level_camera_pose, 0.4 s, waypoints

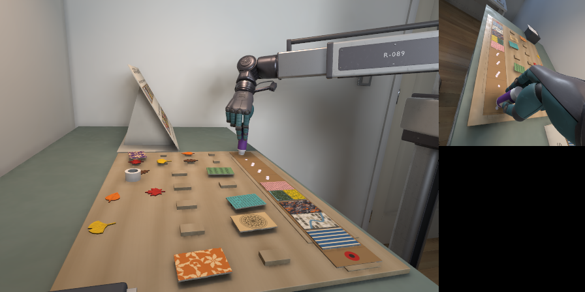R 82 166 770, 1 100 0, -27 0 -96, 19, tips 16 27 122, 24 61 123, 6 61 122, -8 29 64, -17 31 56. Base. Camera 1100, 1 26 97, 100 -5 0
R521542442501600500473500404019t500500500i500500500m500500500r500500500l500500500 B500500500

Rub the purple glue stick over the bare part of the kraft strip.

R519538439501600500473500404004t501518494i499491497m500490495r500500499l500500501
